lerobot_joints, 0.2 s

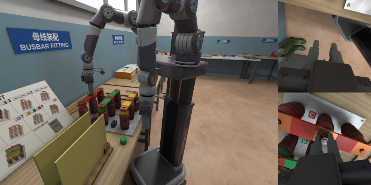R joints 3 41 31 85 0 23 11, 466 -211 1018, 0 0 -100, -24 -97 0, 16. L joints 8 33 42 109 4 -4 -56, 324 227 983, 0 0 -100, -70 -72 0, 27. Torso joints 917. Base. Camera 618 631 1351, -49 -78 -39, -85 53 1
{"right_j1.pos": 3.1, "right_j2.pos": 40.9, "right_j3.pos": 30.7, "right_j4.pos": 85.0, "right_j5.pos": -0.5, "right_j6.pos": 23.5, "right_j7.pos": 11.3, "right_grip.pos": 17, "left_j1.pos": 8.0, "left_j2.pos": 33.3, "left_j3.pos": 42.0, "left_j4.pos": 108.8, "left_j5.pos": 3.7, "left_j6.pos": -4.2, "left_j7.pos": -55.9, "left_grip.pos": 29, "t1.pos": 916.8, "forward.pos": 0.0, "left.pos": 0.0, "turn_left.pos": 0.0}

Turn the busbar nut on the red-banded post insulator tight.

{"right_j1.pos": 3.1, "right_j2.pos": 41.1, "right_j3.pos": 30.8, "right_j4.pos": 84.7, "right_j5.pos": -0.2, "right_j6.pos": 23.7, "right_j7.pos": 40.4, "right_grip.pos": 10, "left_j1.pos": 8.0, "left_j2.pos": 33.3, "left_j3.pos": 42.0, "left_j4.pos": 108.8, "left_j5.pos": 3.8, "left_j6.pos": -4.2, "left_j7.pos": -55.9, "left_grip.pos": 29, "t1.pos": 916.7, "forward.pos": 0.0, "left.pos": 0.0, "turn_left.pos": 0.0}
